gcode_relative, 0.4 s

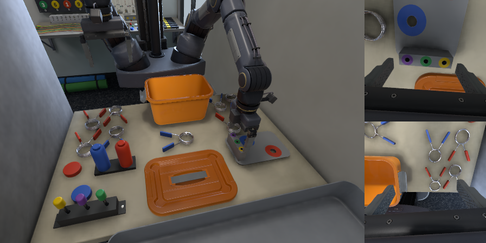R 380 -232 310, 0 0 -100, 0 -100 0, 110. L 626 141 83, 0 0 -100, 99 -10 0, 110. Base. Camera 1025 -209 557, -72 25 -64, 32 95 1

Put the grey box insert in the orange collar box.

T2 G91 G1 X0.7 Y0.5 Z-33.0
